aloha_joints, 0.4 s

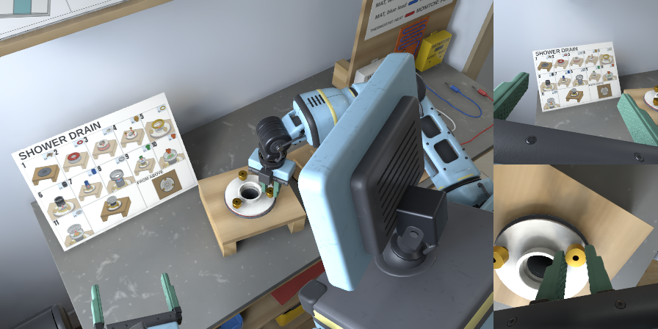R joints 141 20 -112 93 -69 76 136, 517 -80 962, 0 0 -100, -94 -34 0, 24. L joints 35 47 47 143 -101 71 -7, 414 373 1180, 93 -36 -7, -36 -88 -29, 110. Torso joints 387. Base. Camera 18 448 1910, 49 -43 -76, -67 -74 -1
[0.613, 0.827, 0.829, 2.500, -1.771, 1.245, -0.124, 1.00, 2.469, 0.357, -1.960, 1.625, -1.201, 1.328, 2.371, 0.21, 0.387, 0.000, 0.000, 0.000]

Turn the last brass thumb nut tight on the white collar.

[0.613, 0.827, 0.827, 2.500, -1.772, 1.244, -0.124, 1.00, 2.489, 0.351, -1.988, 1.623, -1.178, 1.307, 2.683, 0.00, 0.387, 0.000, 0.000, 0.000]
